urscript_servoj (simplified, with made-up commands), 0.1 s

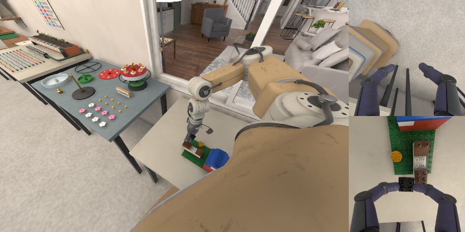R joints 87 61 -110 128 -72 -17 56, 265 -349 92, 1 0 -100, -15 99 0, 25, tips 0 -22 130, 0 19 130. L joints 99 59 -114 130 -74 -8 22, 277 342 133, 0 0 -100, 73 68 0, 51, tips 0 34 146, 0 -33 146. Torso joints 492. Base. Head -42 48. Camera 80 -53 640, 49 -45 -75, -67 -74 0
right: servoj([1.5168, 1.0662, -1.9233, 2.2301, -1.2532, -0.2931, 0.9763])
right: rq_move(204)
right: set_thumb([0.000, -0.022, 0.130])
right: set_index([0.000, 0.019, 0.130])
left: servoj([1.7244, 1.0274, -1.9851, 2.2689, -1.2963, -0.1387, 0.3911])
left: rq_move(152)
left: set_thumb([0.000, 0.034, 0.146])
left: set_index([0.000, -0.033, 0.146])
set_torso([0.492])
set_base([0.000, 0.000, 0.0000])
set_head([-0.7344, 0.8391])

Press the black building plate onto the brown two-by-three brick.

right: servoj([1.4939, 0.9792, -1.9186, 2.2798, -1.2682, -0.3206, 1.0425])
right: rq_move(234)
right: set_thumb([0.000, -0.017, 0.128])
right: set_index([0.000, 0.011, 0.127])
left: servoj([1.7246, 1.0285, -1.9851, 2.2698, -1.2961, -0.1388, 0.3908])
left: rq_move(150)
left: set_thumb([0.000, 0.034, 0.145])
set_base([0.000, 0.000, 0.0001])
